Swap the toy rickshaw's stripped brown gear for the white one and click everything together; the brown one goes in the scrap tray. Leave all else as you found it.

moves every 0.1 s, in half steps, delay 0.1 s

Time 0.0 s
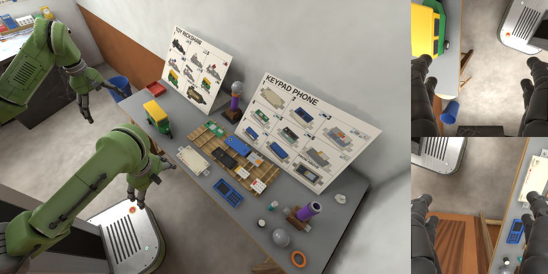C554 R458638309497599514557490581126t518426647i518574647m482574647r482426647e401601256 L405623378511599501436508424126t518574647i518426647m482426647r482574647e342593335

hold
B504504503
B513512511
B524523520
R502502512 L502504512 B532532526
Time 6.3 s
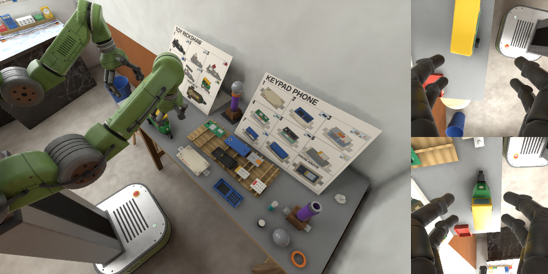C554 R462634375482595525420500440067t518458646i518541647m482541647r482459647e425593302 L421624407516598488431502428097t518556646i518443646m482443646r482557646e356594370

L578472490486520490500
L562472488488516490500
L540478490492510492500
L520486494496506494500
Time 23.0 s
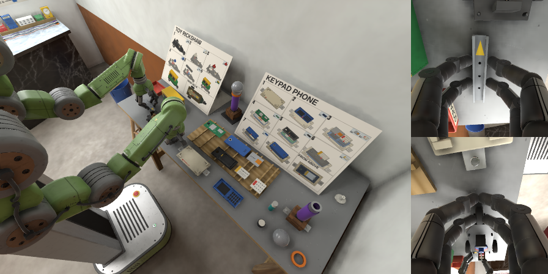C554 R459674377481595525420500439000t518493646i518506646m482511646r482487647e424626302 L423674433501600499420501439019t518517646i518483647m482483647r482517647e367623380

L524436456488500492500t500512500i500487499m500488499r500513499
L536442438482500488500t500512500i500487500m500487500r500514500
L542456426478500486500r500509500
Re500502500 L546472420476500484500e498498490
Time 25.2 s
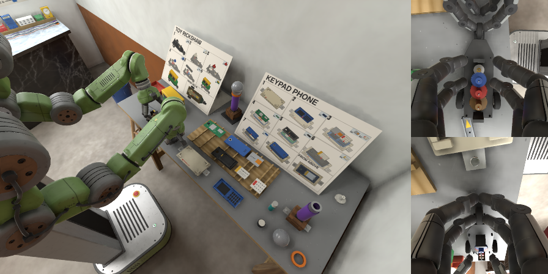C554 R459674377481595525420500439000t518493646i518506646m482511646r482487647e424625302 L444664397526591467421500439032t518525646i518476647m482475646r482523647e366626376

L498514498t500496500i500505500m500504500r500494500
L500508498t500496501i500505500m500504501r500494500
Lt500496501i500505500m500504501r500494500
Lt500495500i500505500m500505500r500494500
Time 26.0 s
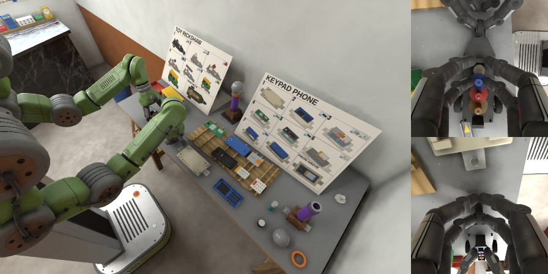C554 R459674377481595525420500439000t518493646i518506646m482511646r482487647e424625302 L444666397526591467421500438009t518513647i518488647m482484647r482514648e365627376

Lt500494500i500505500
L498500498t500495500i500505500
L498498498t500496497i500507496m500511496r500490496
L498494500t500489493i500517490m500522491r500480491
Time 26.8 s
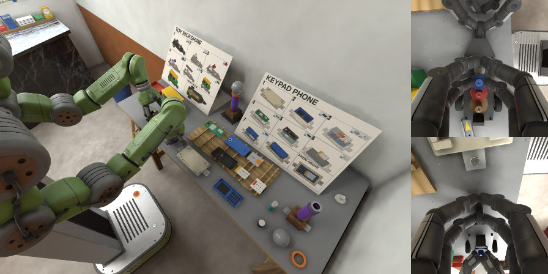C554 R459674377481595525420500439000t518493646i518506646m482511646r482487647e424625302 L444664397527590467421500438000t518507646i518494645m482485647r482515647e366627376

L500462500
L500474498t500498500i500502499
hold
Li500503499
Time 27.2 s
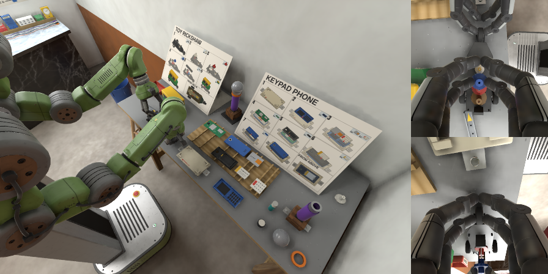C554 R459674377481595525420500439000t518493646i518506646m482511646r482487647e424625302 L444657397527590467421501438000t518507645i518494645m482486647r482515647e367624377

Li500503499
Lt500498499
hold
hold
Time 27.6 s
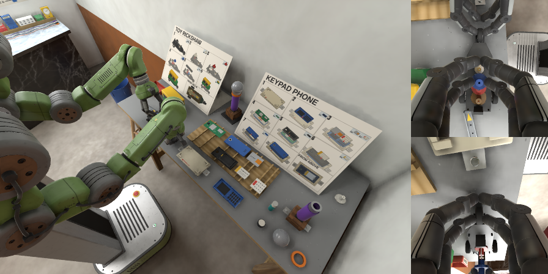C554 R459674377481595525420500439000t518493646i518506646m482511646r482487647e424625302 L444657397527590467421500438000t518507646i518494646m482486647r482515647e367624377

L482490512
L464484530
L444488548
L430500560500502502500
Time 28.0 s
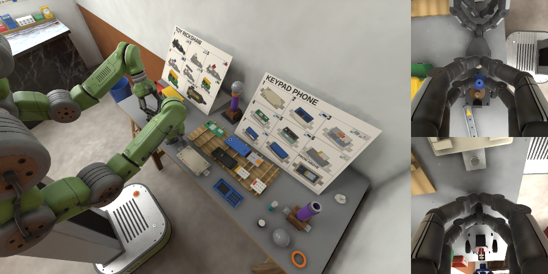C554 R459674377481595525420500439000t518493646i518506646m482511646r482487647e424625302 L440655400527590467421501438000t518507646i518494646m482486647r482515647e365623377

L422508566
L422514568e482478504
Re500496500 L426528566e486484506
L432542560e490496508
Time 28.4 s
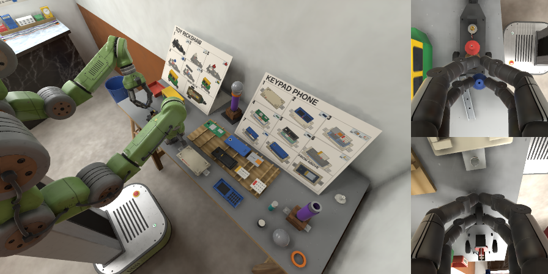C554 R459674377481595525420500439000t518493646i518506646m482511646r482487647e424625302 L425656414527590466421500439000t518507646i518494646m482486647r482515647e361619377

L450556540502502502500e494512506
L472558522e496518502
L488548510
L496532504
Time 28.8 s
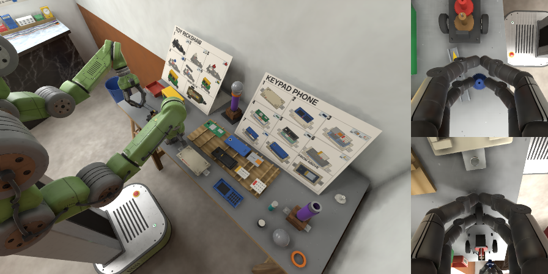C554 R459674377481595525420500439000t518493646i518506646m482511646r482487647e424625302 L415666423526590466420500440000t518507646i518494646m482486647r482515647e360620378

L500520500
L500514498
L500506498
L498502498
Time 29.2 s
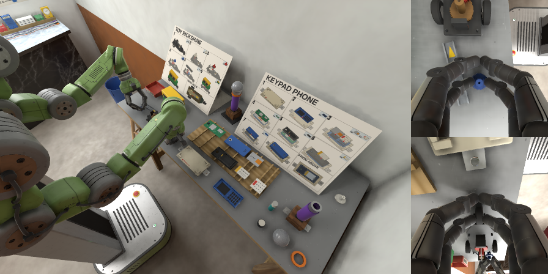C554 R459674377481595525420500439000t518493646i518506646m482511646r482487647e424625302 L414672424525591466420500439000t518507646i518494646m482486647r482515647e360622378

hold
hold
hold
L500500498r500493497
Lt500504500i500497500m500502498r500498498
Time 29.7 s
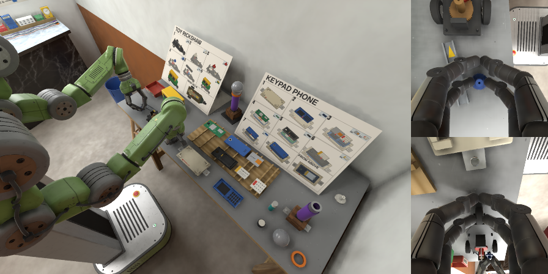C554 R459674377481595525420500439000t518493646i518506646m482511646r482487647e424625302 L414672424526591467420500439000t518507646i518494646m482486647r482515647e360622378

Lt500514501i500486501m500493499r500507499
L500498498t500520501i500479501m500487499r500513500
L502482496t500516500i500482500m500486500
L508464490i500489500m500491500r500508500
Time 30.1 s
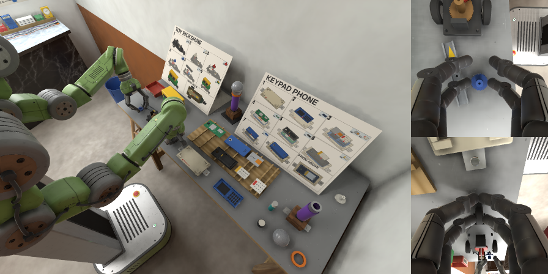C554 R459674377481595525420500439000t518493646i518506646m482511646r482487646e424625302 L414672424525591467420500439028t518523647i518479647m482478646r482523647e360622378

L528452472t500503500
L550450458
L566462444
L572476438500498498500
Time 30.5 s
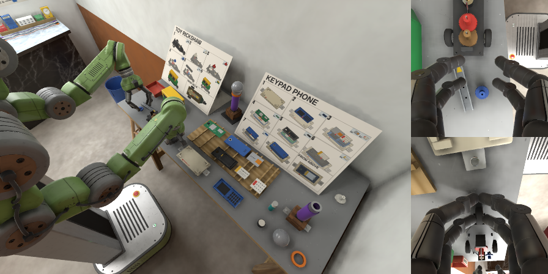C554 R459674377481595525420500439000t518493646i518506646m482511646r482487647e424625302 L422662417525591467420500439041t518529647i518472646m482471646r482528646e361620377

L572488436
L568494440
L554500454
L538502468e512504500
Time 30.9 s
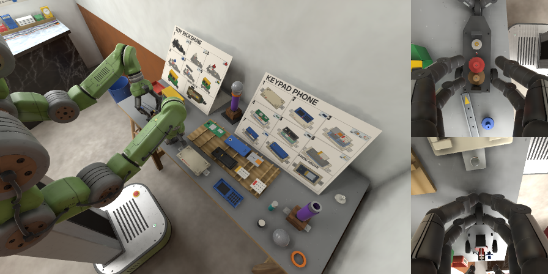C554 R459674377481595525420500439000t518493646i518506646m482511646r482487647e424625302 L437660405526591467421500439041t518529647i518472646m482471646r482528646e364623377

L518502482
hold
hold
hold
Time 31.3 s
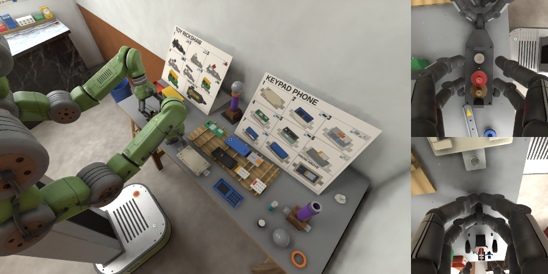C554 R459674377481595525420500439000t518493646i518506646m482511646r482487647e424625302 L440661402526591467421501439041t518529647i518472646m482471646r482528646e365624376

L500506500498498500500t500497500i500502500m500502500r500497500
L500514500t500495500i500505500m500505500r500495500
L500522500t500495500
L498524500t500495500i500504500m500505500r500495500
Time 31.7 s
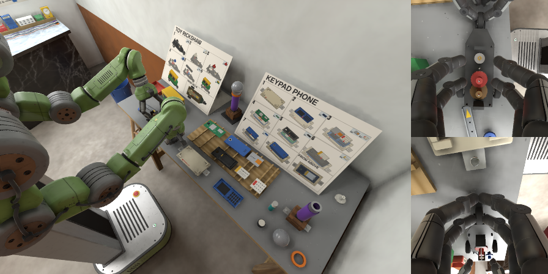C554 R459674377481595525420500439000t518493646i518506646m482511646r482487647e424625302 L440663402526590467422500438034t518525647i518475646m482474646r482525646e365625377

L498522500t500495500i500504500m500504500r500495500
L498516500t500495500i500504500m500504500r500495500
L498510500t500495500i500504500m500504500r500495500
L500502498t500495500i500504500m500504500r500495500
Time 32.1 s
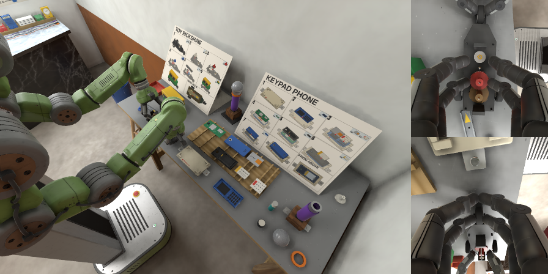C554 R459674377481595525420500439000t518493646i518506646m482511646r482487647e424625302 L440667402526590467421500438023t518519647i518479646m482479646r482520646e365626376

Lt500495500i500504500m500504500r500495500
Lt500495500i500504500m500504500r500495500
Lt500495500i500504500m500504500r500499500
Lt500495500i500504500m500500501r500500499
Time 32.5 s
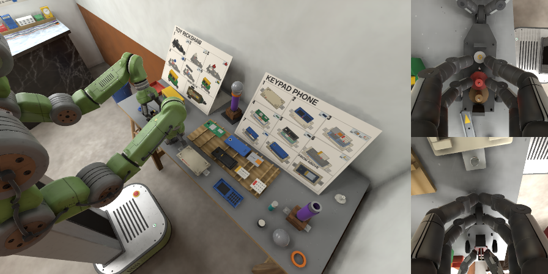C554 R459674377481595525420500439000t518493646i518506646m482511646r482487647e424625302 L440667402526591467422500438012t518512647i518484646m482483646r482516647e364627376

Lt500495500i500504500m500499500
L500496500t500495500i500504500m500498500
L498490500t500496500i500504500r500501500
L498482498i500505500
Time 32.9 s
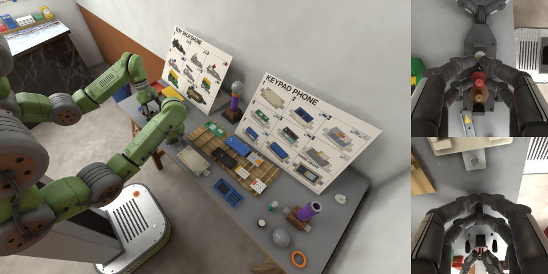C554 R459674377481595525420500439000t518493646i518506646m482511646r482487647e424625302 L440667402526590467422500438001t518506647i518489646m482483647r482516646e365627376

L498470498i500505500
L500460498i500505500
L500460500t500498499i500502499m500502499r500499500
L500468500t500495498i500505497m500506498r500495499
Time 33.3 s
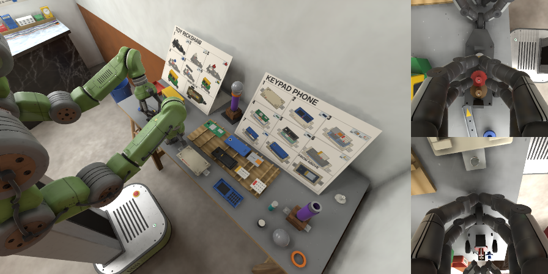C554 R459674377481595525420500439000t518493646i518506646m482511646r482487647e424625302 L440660402527591467422500438000t518505647i518492647m482483647r482517646e365625377

L498482500t500499499i500504499m500504500r500496500
Lt500499500m500503501r500496501
L500498498m500502501r500497501
Lm500504500r500496500
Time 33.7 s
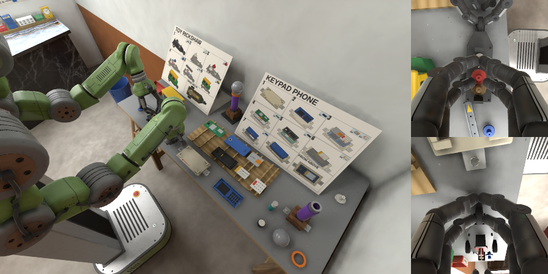C554 R459674377481595525420500439000t518493646i518506646m482511646r482487647e424625302 L440657402527591467422500438000t518506647i518492647m482487646r482513647e366623377

Lm500505500r500495500
Lm500505500r500495500
L498508498t500506499i500495499m500498500r500503500
L498522498t500512499i500490499m500490500r500510500
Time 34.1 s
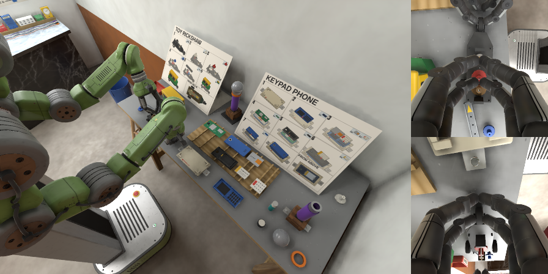C554 R459674377481595525420500439000t518493646i518506646m482511646r482487647e424625302 L440657402526590467422500438000t518506647i518492647m482492647r482508647e366623377

L500524500t500516500i500485500m500485500r500515500
L500512500t500517500i500483500m500483500r500517500
hold
Lm500493500
